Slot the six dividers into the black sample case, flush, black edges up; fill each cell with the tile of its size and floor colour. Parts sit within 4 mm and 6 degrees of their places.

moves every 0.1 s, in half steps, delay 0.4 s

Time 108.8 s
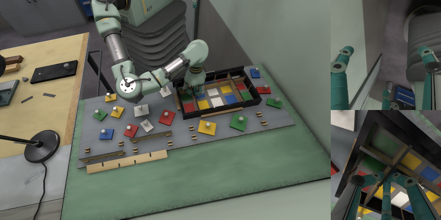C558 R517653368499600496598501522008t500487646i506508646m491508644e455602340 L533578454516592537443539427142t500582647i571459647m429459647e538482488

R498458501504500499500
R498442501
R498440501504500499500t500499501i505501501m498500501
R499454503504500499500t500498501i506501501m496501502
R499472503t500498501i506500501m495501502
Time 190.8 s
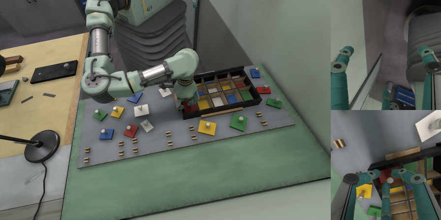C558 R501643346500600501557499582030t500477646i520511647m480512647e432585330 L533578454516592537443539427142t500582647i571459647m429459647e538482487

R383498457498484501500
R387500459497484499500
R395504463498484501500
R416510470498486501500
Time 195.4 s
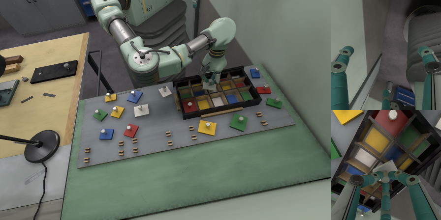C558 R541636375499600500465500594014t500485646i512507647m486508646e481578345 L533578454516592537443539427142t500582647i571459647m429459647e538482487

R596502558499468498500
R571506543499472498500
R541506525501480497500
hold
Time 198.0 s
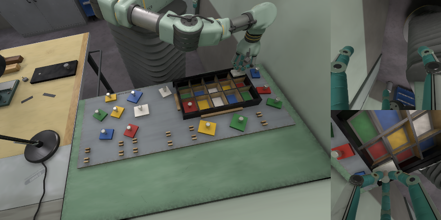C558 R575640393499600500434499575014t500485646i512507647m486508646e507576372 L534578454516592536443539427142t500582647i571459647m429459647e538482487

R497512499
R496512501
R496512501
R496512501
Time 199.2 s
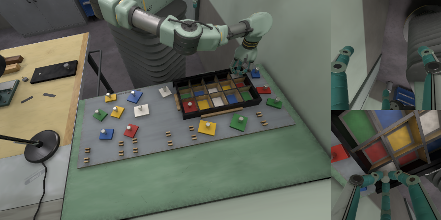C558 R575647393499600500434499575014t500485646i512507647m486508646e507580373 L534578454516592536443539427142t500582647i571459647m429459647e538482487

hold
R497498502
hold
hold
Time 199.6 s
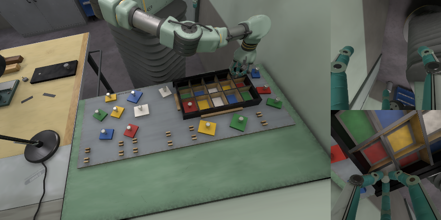C558 R574649392499600500434499575014t500485646i512508647m486508646e507582373 L533578454516592536443539427142t500582647i571459647m429459647e538482487

hold
Rt500509496i487493493m514494493
Rt500503499i495498498m505498498
Rt500499500i501500500m499500500
Rt500498500i502501500m498501500
Rt500497500i502502500m497501500
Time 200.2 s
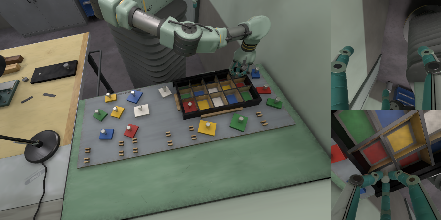C558 R574650393499600500434499575014t500485646i512508647m486508646e507582374 L534578454516592536443539427142t500582647i571459647m429459647e538482487

Rt500496500i503502500m497502500
Rm497502500
Rm497502500
R497498499t500499500m497502500
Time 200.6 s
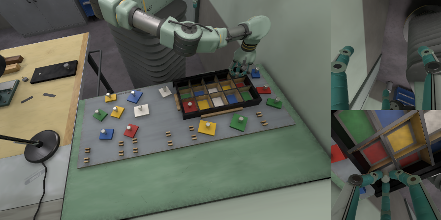C558 R574650393499600500434499575019t500482647i515509647m484509647e507582374 L533578454516592536443539427142t500582647i571459647m429459647e538482487

Ri500500499m497502500
R496494498t500499500m497502501
R492478491t500498500m497502501
R484458480t500496500i504502500m496503501
R464454452m499501500
R447464423500498500500
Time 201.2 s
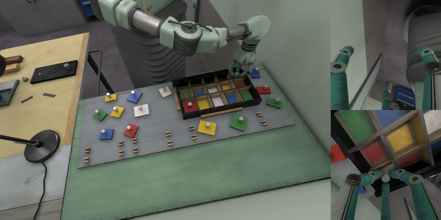C558 R574649393499600500434499575024t500481646i517510647m481510646e507582374 L533578454516592536443539427142t500582647i571459647m429459647e538482487

R432478401m501499500
R426490393e427500415
R424494390
R422496391m501500500
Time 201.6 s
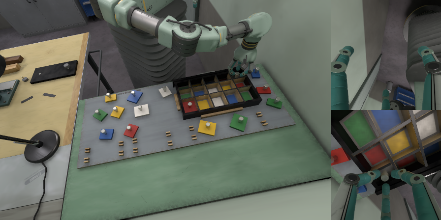C558 R571644388500600500434500575031t500477646i519512646m478512647e503578366 L534578454516592536443539427142t500582647i571459647m429459647e538482487

R425496391
R425496391498498501500
R425496391
R424496390
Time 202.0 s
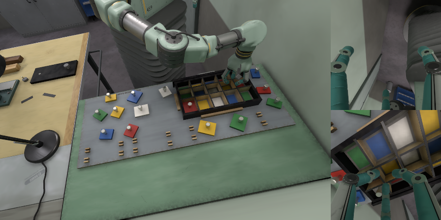C558 R559643370500600500433500574031t500477646i520512647m479512647e490577351 L533578454516592537443539427142t500582647i571459647m429459647e538482488

R424496390500498500500
R425498391
R429500396
R433504403
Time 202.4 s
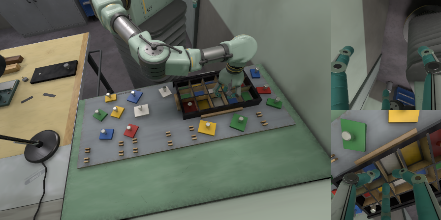C558 R547642351499600500433500574031t500477646i520512647m480512647e476576341 L533578454516592536443539427142t500582647i571459647m429459647e538482488

R446510421
R459516443
R477514470
hold
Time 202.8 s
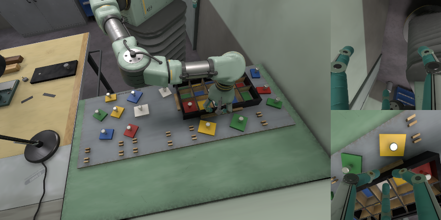C558 R535642333500600500432500573031t500477646i520512647m480512647e464574335 L533578454516592537443539427142t500582647i571459647m429459647e538482488

hold
hold
hold
hold
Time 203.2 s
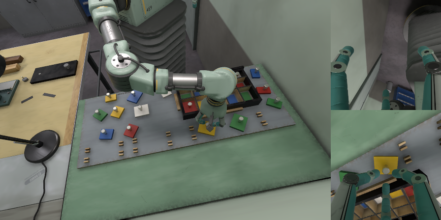C558 R528645324500600500432499573031t500477646i520512647m480512647e459575333 L533578454516592537443539427142t500582647i571459647m429459647e538482488

hold
R501496504
hold
R501496504499498498500
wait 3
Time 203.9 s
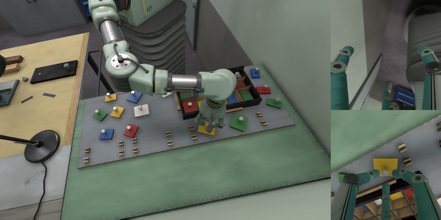C558 R528645324499600500432500573031t500477646i520512647m480512647e459575333 L533578454516592537443539427142t500582647i571459647m429459647e538482488

R499510503
R499524503
R499534503
R499532503t500503500i497498500m503498500
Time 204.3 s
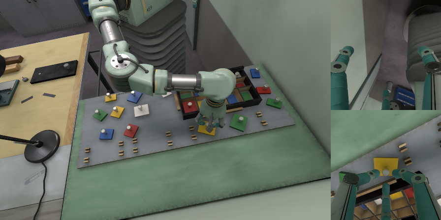C558 R528645324500600500431500573031t500477646i520512647m480512647e459575333 L533578454516592537443539427142t500582647i571459647m429459647e538482488

R498524504t500504500i496497500m504497500
R499514503i496497500m504497500
Rt500504501i496497500m504497500
Rt500504501i496497500m504498500
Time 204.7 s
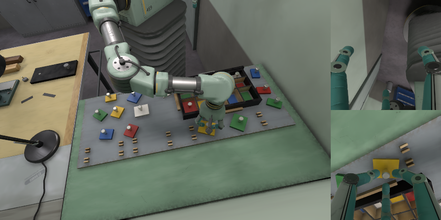C558 R528650324500600500431500573030t500477646i520512647m480512647e459578334 L533578454516592537443539427142t500582647i571459647m429459647e538482488

Rt500504500i495498500m505498500
Rt500506500i495498500m502499500
Rt500503498i496498498m504498498
R498494504t500508496i490494494m510494494
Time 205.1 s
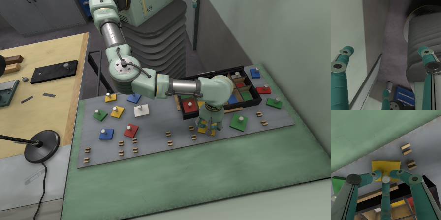C558 R528652324500600500431500573019t500482647i515508647m485508647e460580334 L533578454516592537443539427142t500582647i571459647m429459647e538482488

R498476504t500512493i485491490m516491490
R498452504500502500500t500513494i483490490m517490490
R499430503500508500500i484491490
R499420506500516500500
R499432516500526500500
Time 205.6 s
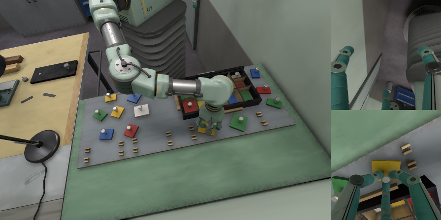C558 R528652324500600500431500573015t500484647i513508647m486508647e459579334 L533578454516592537443539427142t500582647i571459647m429459647e538482488

R498448526500536500500
R499468537501542502500
R501478543500544500500e504508502
R500486549500546500500
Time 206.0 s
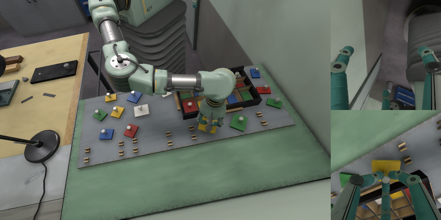C558 R528642324500600500436500576014t500485646i513507646m487507646e458573333 L533578454516592537443539427142t500582647i571459647m429459647e538482488

R498492550500546500500
R500494549500546500500
R500494549500544500500
R500496549500544500500
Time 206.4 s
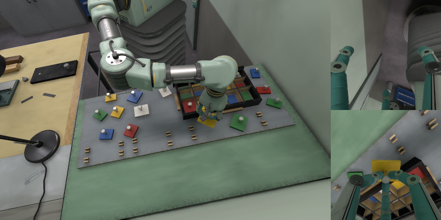C558 R528636330500600500455500589014t500485646i513507646m487507646e458573333 L533578454516592537443539427142t500582647i571459647m429459647e538482487

R498496550500544500500
R498498550500544500500
R498498550501546502500
R500500549500546500500
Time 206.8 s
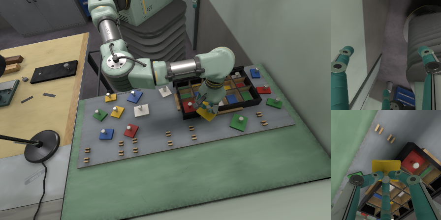C558 R528636337500600500480500598014t500485646i513507646m487507646e458575333 L533578454516592537443539427142t500582647i571459647m429459647e538482487

R498500547500544500500
R499506544500542500500
R497510538500538500500
R499508527500526500500
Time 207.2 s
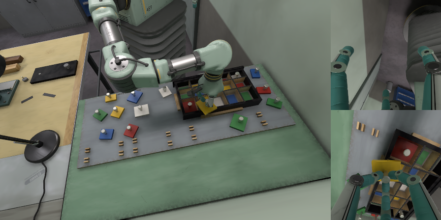C558 R528636345500600500507500600014t500485646i513507646m487507646e459577334 L533578454516592537443539427142t500582647i571459647m429459647e538482487

hold
hold
hold
hold
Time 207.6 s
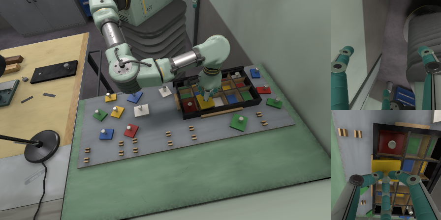C558 R528637352500600500530500595014t500485646i513507646m487507646e460581335 L533578454516592537443539427142t500582647i571459647m429459647e538482487

R497500502
R497504502
R498508501
R498510501
R498512501
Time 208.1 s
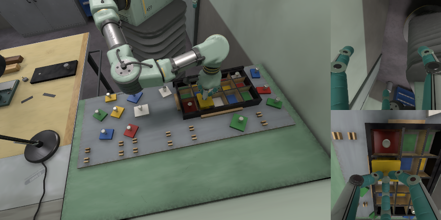C558 R528638353500600500533500594014t500485646i513507646m487507646e461581335 L533578454516592537443539427142t500582647i571459647m429459647e538482487

R498512501
R498512501
R499512503
R499512503
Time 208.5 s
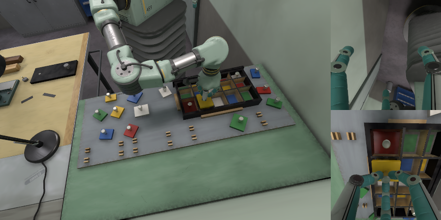C558 R528640353500600500533500594014t500485646i513507646m487507646e460582335 L533578454516592537443539427142t500582647i571459647m429459647e538482487

R499510503
R498510501
R498512501
R499512503
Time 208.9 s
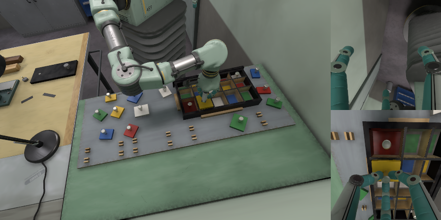C558 R528643353500600500533500594014t500485646i513507646m487507646e460584335 L533578454516592537443539427142t500582647i571459647m429459647e538482487

R499512503
R499512503
R499512503
R499512503
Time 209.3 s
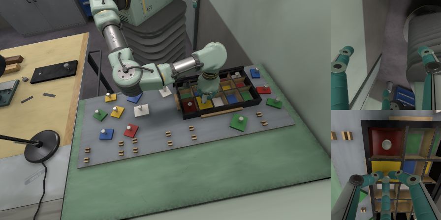C558 R528645353500600500533500594014t500485646i513507646m487507646e460586336 L533578454516592537443539427142t500582647i571459647m429459647e538482487

R499510503
R497512502
R498512501
R498510501
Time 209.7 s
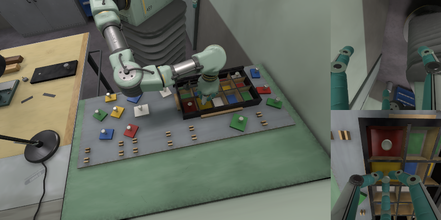C558 R528648353500600500533500594014t500485646i513507646m487507646e460587336 L533578454516592537443539427142t500582647i571459647m429459647e538482487

hold
R499500503
hold
hold
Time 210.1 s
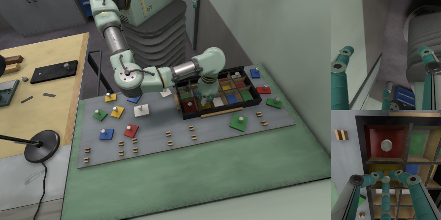C558 R528650353500600500533500594014t500485646i513507646m487507646e460589336 L533578454516592537443539427142t500582647i571459647m429459647e538482487

Rt500508497i490495495m510495495
Rt500501499i498499499m502499499
Rt500499500i501501500m499501500
Rt500497500i502501500m498501500
Rt500497500i503502500m497502500
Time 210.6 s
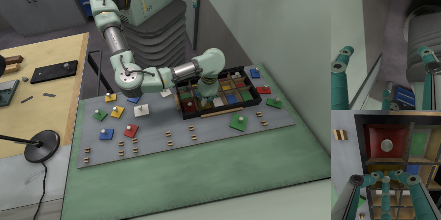C558 R528650353500600500533500594018t500483647i514508647m485508647e460589337 L533578454516592537443539427142t500582647i571459647m429459647e538482487

Rt500496500i503502500m497502500
hold
Ri502501500
R494488502
R487466502
R467448501t500498500i502501500m498501500
R430450500
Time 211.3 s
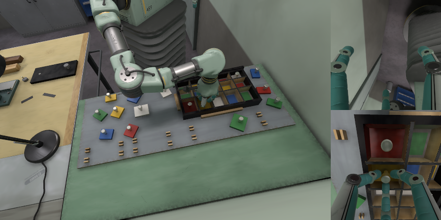C558 R528650353500600500533500594025t500479647i518510647m482510647e460589337 L533578454516592537443539427142t500582647i571459647m429459647e538482487

R391464500t500498500i502501500m498501500
R367480497
R358492498
R355496498
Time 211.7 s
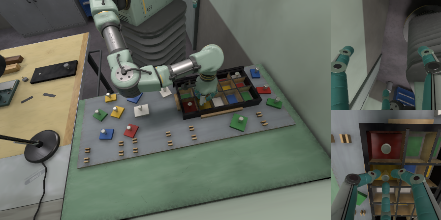C558 R523644353500600500533501594029t500478647i519511647m481511647e456585334 L533578454516592537443539427142t500582647i571459647m429459647e538482487

R355498500
R356496499501502502500
R356496499
R356496499
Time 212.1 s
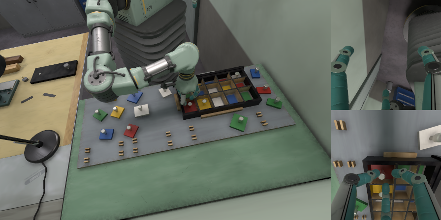C558 R501642352500600499533500594031t500477647i520511647m480511647e434584330 L533578454516592537443539427142t500582647i571459647m429459647e538482487

R358498498
R361500499
R374504500
R399512501
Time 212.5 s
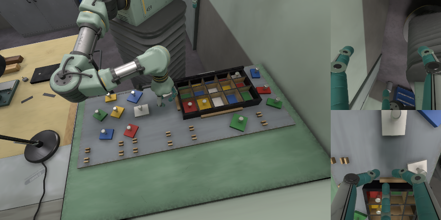C558 R476642352500600500534500594031t500477647i520512647m480512647e409581332 L533578454516592537443539427142t500582647i571459647m429459647e538482487

R431516502
R464512501
hold
hold
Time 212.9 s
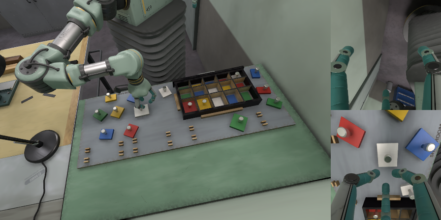C558 R455643352500600500534500594031t500477647i520512647m480511647e387573339 L533578454516592537443539427142t500582647i571459647m429459647e538482487

hold
hold
R499512503
R499526503
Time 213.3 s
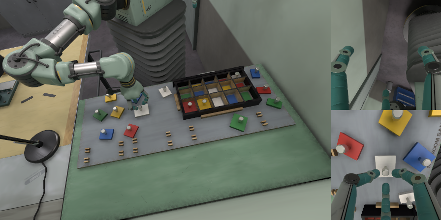C558 R450645351500600500534500594031t500477647i520512647m480511647e383572341 L533578454516592537443539427142t500582647i571459647m429459647e539482487

R501534502
R499532503t500505500i496498500m504498500
R499522503
R499514503499500498500t500505500i496498500m505498500
Rt500505500i495497500m505497500
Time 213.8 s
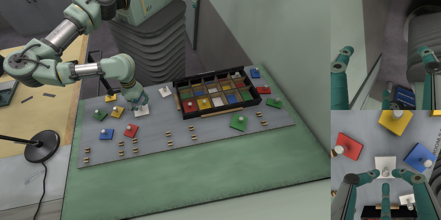C558 R450648351500600500534500594031t500477647i520512647m480511647e383573341 L533578454516592537443539427142t500582647i571459647m429459647e538482487

Rt500505500m505497500
Rt500505500i495497500m505497500
Rt500502499i498499499m502499499
Rt500506497i493496496m508495495
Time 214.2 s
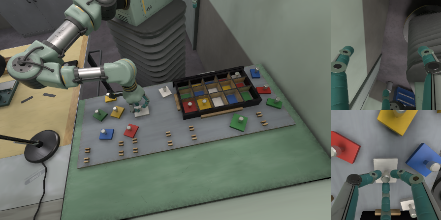C558 R450652351500600500534500594021t500482647i517510647m484510647e384574341 L533578454516592537443539427142t500582647i571459647m429459647e538482487

R499494503t500511494i487492492m514492491
R499474503t500512494i486492492m515491491
R502450503t500509496i488494494m512493494
R509422503500492500500t500509496
R519410504500484500500
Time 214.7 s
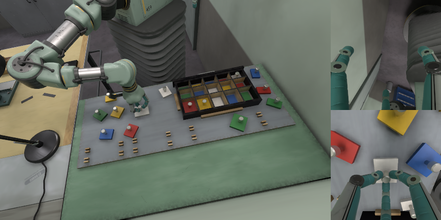C558 R450652351500600500534500594016t500485647i514508647m486508647e384574341 L533578454516592537443539427142t500582647i571459647m429459647e538482487

R548424506500472500500i488493493m513492493
R573450508500462500500t500511495i486492492m514491492
R595474507498456501500t500512494i484492491m516490491
R603486509498454501500t500513493m516490490
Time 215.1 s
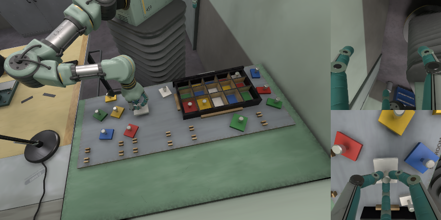C558 R451644351500600500532500595015t500485646i514508646m486508647e383571341 L533578454516592537443539427142t500582647i571459647m429459647e538482487

R606492510498454501500
R604496511500454500500t500512494i484491491e618516470
R603496509500454500500
R603496509500454500500
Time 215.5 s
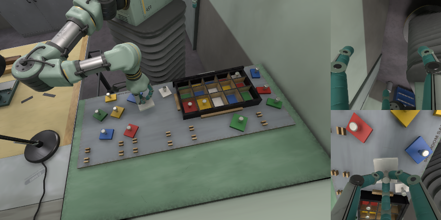C558 R463636352500600500511500599014t500485646i513508646m487508647e398576335 L533578454516592537443539427142t500582647i571459647m429459647e538482487

R606496510500454500500
R606496510499454498500
R606496510499454498500
R603496509499454498500
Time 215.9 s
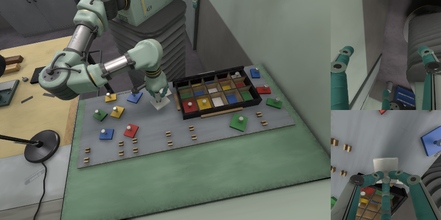C558 R481636353500600500484500599014t500486646i513508646m487508646e417578330 L533578454516592537443539427142t500582647i571459647m429459647e538482487

R603496509499454498500
R603496509499454498500
R606496510500454500500
R606496510500454500500
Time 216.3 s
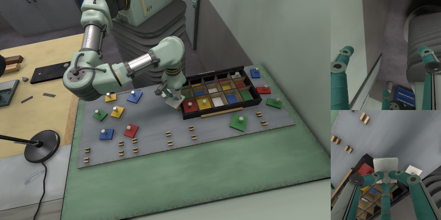C558 R499636354500600500459500591014t500486646i513508646m487508646e435578329 L533578454516592537443539427142t500582647i571459647m429459647e538482487

R605496508499454498500
R603498509499454498500
R603498509499454498500
R601500509499454498500
